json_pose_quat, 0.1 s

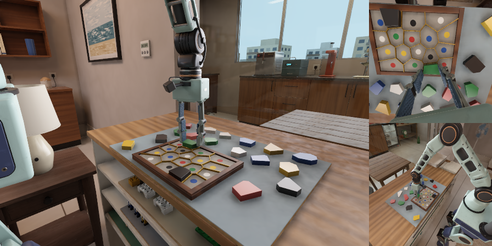R 489 88 55, 0 0 -100, -32 95 0, 48. Base. Camera 105 -328 271, 62 73 -29, 76 -66 -2
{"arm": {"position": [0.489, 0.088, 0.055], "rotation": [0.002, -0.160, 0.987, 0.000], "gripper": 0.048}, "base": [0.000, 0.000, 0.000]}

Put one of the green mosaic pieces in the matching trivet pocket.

{"arm": {"position": [0.489, 0.088, 0.052], "rotation": [0.003, -0.160, 0.987, 0.000], "gripper": 0.063}}
